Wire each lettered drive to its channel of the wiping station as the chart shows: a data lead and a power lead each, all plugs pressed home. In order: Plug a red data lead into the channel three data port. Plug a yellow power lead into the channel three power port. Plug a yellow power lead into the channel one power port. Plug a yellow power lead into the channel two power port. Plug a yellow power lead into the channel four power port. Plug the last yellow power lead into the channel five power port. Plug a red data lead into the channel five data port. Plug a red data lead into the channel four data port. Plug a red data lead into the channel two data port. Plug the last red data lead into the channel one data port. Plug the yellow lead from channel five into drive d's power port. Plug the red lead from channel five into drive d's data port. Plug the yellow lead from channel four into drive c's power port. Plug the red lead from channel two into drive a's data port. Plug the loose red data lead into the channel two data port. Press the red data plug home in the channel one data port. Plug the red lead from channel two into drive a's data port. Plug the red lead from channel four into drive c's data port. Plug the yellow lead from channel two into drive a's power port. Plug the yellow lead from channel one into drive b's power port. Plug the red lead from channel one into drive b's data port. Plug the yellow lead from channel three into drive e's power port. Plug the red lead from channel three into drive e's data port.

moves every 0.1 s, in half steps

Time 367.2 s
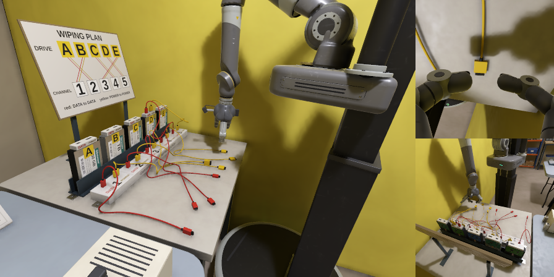C523 R524594477500600506506494600030t500473658i530625657m500526660r470624657e526426471

hold
hold
R497500499499500498500
hold
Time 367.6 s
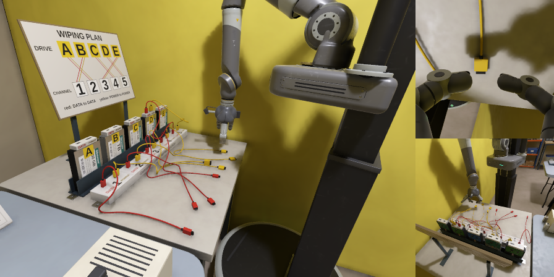C523 R526595477501600506512494599030t500473658i530625657m500526660r470624657e526428472

hold
R500506500
R500518500
R500534500
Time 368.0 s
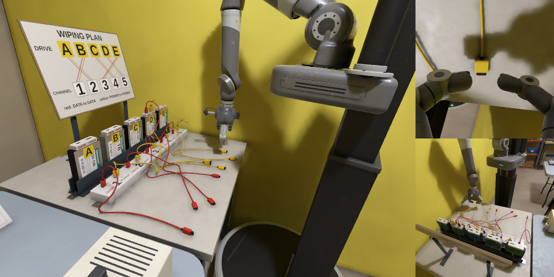C523 R526597477501600506512494599030t500473658i530625657m500526660r470624657e525429473

R500546500
R499548498
R499544498501500502500
R499530498
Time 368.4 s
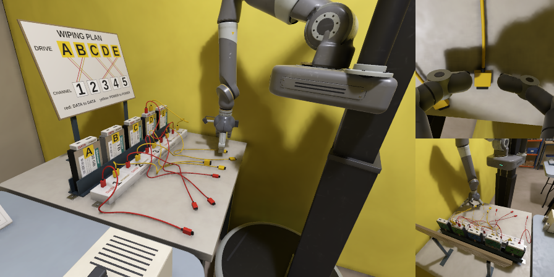C523 R526608477501600506512494599030t500473658i530625657m500526660r470624657e522440477

R500516500
R500506500
hold
R501500502
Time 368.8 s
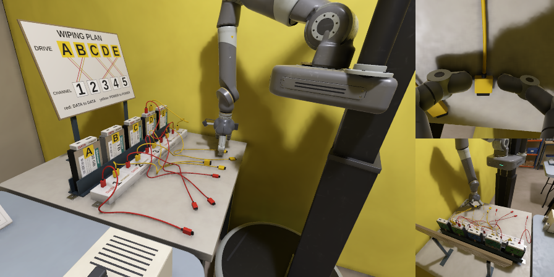C523 R526610477501600506512494599030t500473658i530625657m500526660r470624657e522442478

hold
hold
hold
Rt500507500m500495500
hold
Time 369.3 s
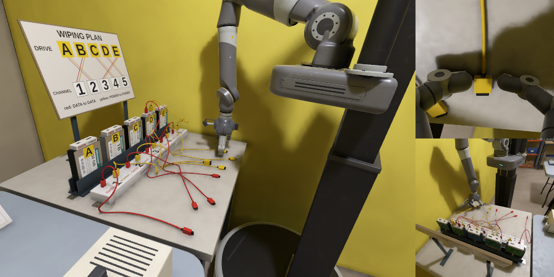C523 R526610477501600506512494599028t500474658i530625657m500525660r470624657e522442479

Rm500495500
Rm500495500
Rt500502500m500495500
Rt500500499m500496498
Rt500500498i500498502m500495497r500497503
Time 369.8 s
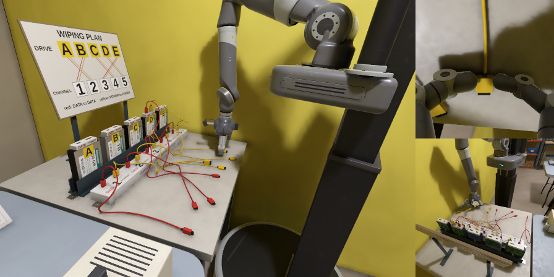C523 R526610477501600506512494599018t500479658i530625657m500520661r470624657e522442479

Rt500503498i500496503m500494497r500496504
R500494500i500496503
R500482500i500497502
R500464500i500494504m500494498r500499501
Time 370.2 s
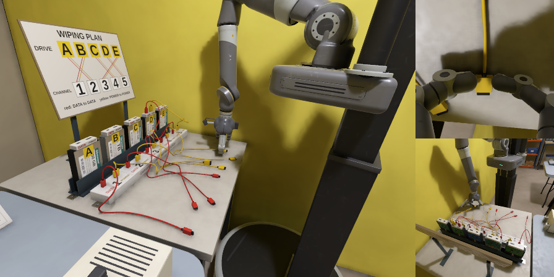C523 R526608477501600506512494599017t500479658i530620661m500518660r470619662e523440478

R500446500t500504498i500494505m500493497r500499501
R500446500t500505498i500495504m500492497r500499501
R500460500t500506497i500495504r500498501
R499478498i500495503m500491496r500498502
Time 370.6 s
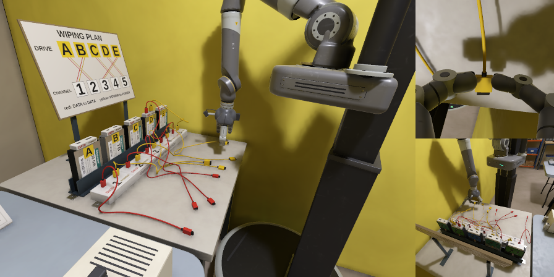C523 R526597477500600506512494599016t500479658i530614666m500518660r470617663e526429473

R498490501t500507497i500495503m500490495r500498501
R500498500i500496502m500489494r500495503
Rt500508496i500497502m500488494r500495503
Ri500497502m500487494r500493505
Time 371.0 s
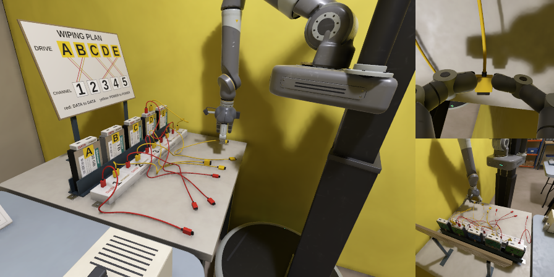C523 R526596477501600506512494599016t500479658i530608669m500518660r470612667e526428472

R496494500500496500500t500509495i500497502m500486493r500493505
R484484498500486500500i500497502r500493504
R466466494502468499500t500510495i500496502m500485492r500496502
R443448490503450501500i500496502m500484491r500497501
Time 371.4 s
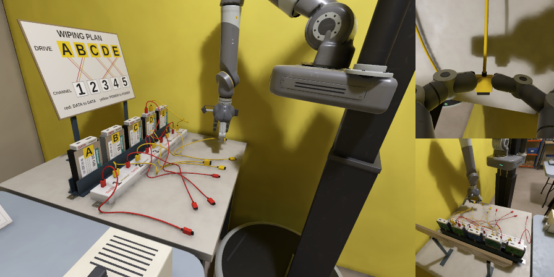C523 R523594477500600506504494600016t500479658i530605671m500518661r470605671e524424467

R428434487501438502500t500511494i500496502m500483491r500496502
R423428489501432502500
R421426490501430502500t500512494i500497502m500482490r500496502
R420426488501428502500t500512493i500496502m500481489r500496502
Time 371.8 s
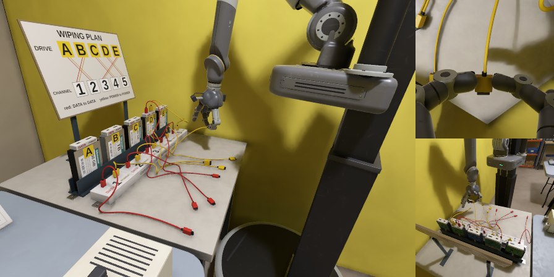C523 R505576474495600506450492586016t500479658i530601673m500518661r470601673e527412454

R420426488501430502500
R421426490501432502500i500496502m500480489r500496502
R421430490498430501500
R420436488498430501500
